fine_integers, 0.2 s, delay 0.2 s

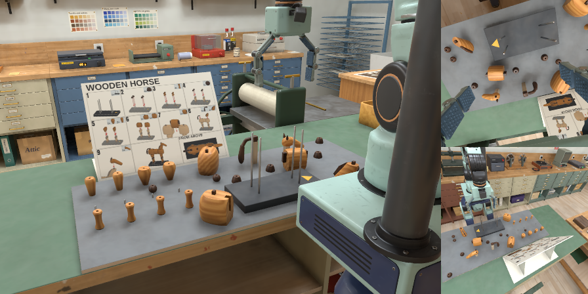R 432 -23 290, 0 0 -100, 0 100 0, 138. Base. Camera -340 495 479, 85 -37 -37, -41 -91 -2
43216,-2312,28990,-1,-31415,7,13800,0,0,0

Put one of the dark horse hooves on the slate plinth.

44561,-2631,28518,2359,-31331,5,9605,34,-13,3
